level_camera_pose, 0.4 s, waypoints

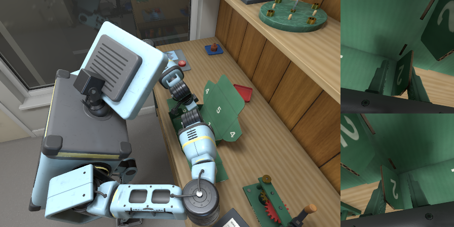R 154 769 450, 43 90 2, -11 3 99, 34. L 100 769 651, 38 90 21, -42 -4 91, 31. Base. Camera 816, -3 77 64, 100 4 0
R538692362543590502489503599034 L525692413538590521458496591031 B500500500

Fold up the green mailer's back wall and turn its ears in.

R539680354527591531445488583055 L521680421538592487505512599057
